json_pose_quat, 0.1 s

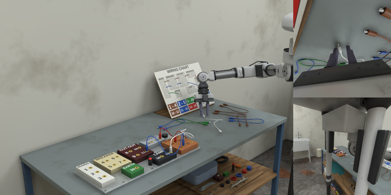R 729 94 19, -28 21 -94, -58 -82 -1, 26. Base. Camera -545 1742 772, 70 -65 -30, -68 -73 -2
{"arm": {"position": [0.729, 0.094, 0.019], "rotation": [0.059, -0.938, 0.298, 0.166], "gripper": 0.026}, "base": [0.000, 0.000, 0.000]}

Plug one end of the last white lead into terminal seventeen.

{"arm": {"position": [0.731, 0.092, 0.036]}}
